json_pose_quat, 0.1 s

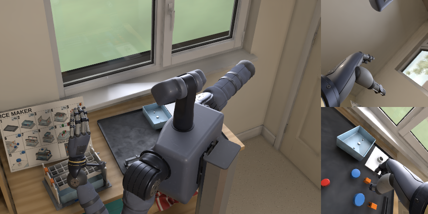R 295 -581 68, 0 0 -100, 84 -54 0, 16, tips 15 25 124, 15 69 126, 7 44 74, -10 40 66, -21 39 59. L 392 168 589, 73 -49 47, 56 4 -83, 96, tips 15 12 123, 21 -106 124, 4 -106 125, -13 -107 122, -28 -104 102. Base. Camera -402 930 1532, 39 -66 -64, -85 -53 3
{"right": {"position": [0.295, -0.581, 0.068], "rotation": [0.000, -0.877, -0.480, 0.000], "gripper": 0.016, "thumb": [0.015, 0.025, 0.124], "index": [0.015, 0.069, 0.126], "middle": [0.007, 0.044, 0.074], "ring": [-0.010, 0.040, 0.066], "little": [-0.021, 0.039, 0.059]}, "left": {"position": [0.392, 0.168, 0.589], "rotation": [0.527, -0.160, 0.490, -0.675], "gripper": 0.096, "thumb": [0.015, 0.012, 0.123], "index": [0.021, -0.106, 0.124], "middle": [0.004, -0.106, 0.125], "ring": [-0.013, -0.107, 0.122], "little": [-0.028, -0.104, 0.102]}, "base": [0.000, 0.000, 0.000]}

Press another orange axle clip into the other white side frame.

{"right": {"position": [0.297, -0.581, 0.057], "rotation": [-0.003, -0.882, -0.471, -0.003], "index": [0.014, 0.068, 0.125]}}
